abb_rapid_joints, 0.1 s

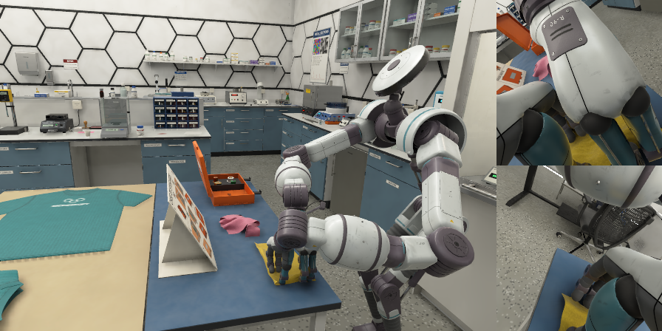R joints 98 -7 -86 73 74 -53 -8, 612 431 821, -1 0 -100, 6 100 0, 39, tips 22 29 153, 33 88 155, 9 88 155. L joints 58 51 -18 84 90 -89 -70, 697 436 821, 2 -1 -100, -18 98 -1, 40, tips 22 -26 153, 33 -86 155, 9 -88 155. Torso joints 421. Base. Camera 903 1322 1445, -10 -95 -28, -99 10 3
T_ROB_R: MoveAbsJ [97.9,-7.5,-86.4,72.9,73.9,-53.3,-8.2], vmax, fine, tool0;
T_ROB_R: g_MoveTo 38.6;
T_ROB_R: Set_thumb [21.7,28.8,153.2];
T_ROB_R: Set_index [33.5,87.7,154.7];
T_ROB_R: Set_middle [8.6,87.9,154.8];
T_ROB_L: MoveAbsJ [58.0,51.1,-17.5,84.4,89.7,-88.9,-69.5], vmax, fine, tool0;
T_ROB_L: g_MoveTo 40.2;
T_ROB_L: Set_thumb [21.5,-26.4,153.2];
T_ROB_L: Set_index [33.3,-86.3,154.5];
T_ROB_L: Set_middle [9.3,-87.7,154.5];
Set_torso [420.7];
Set_base [0.0,0.0,0.0];

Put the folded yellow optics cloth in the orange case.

T_ROB_R: MoveAbsJ [97.7,-6.8,-86.3,73.5,73.9,-53.4,-8.3], vmax, fine, tool0;
T_ROB_R: g_MoveTo 31.8;
T_ROB_R: Set_thumb [21.7,31.8,153.2];
T_ROB_R: Set_index [33.5,82.7,154.7];
T_ROB_R: Set_middle [8.6,81.9,154.8];
T_ROB_L: MoveAbsJ [58.1,50.7,-17.7,84.5,89.5,-88.7,-69.3], vmax, fine, tool0;
T_ROB_L: g_MoveTo 32.0;
T_ROB_L: Set_thumb [21.6,-30.3,153.2];
T_ROB_L: Set_index [33.3,-81.3,154.5];
T_ROB_L: Set_middle [9.3,-82.7,154.5];
Set_base [0.0,-0.1,0.0];
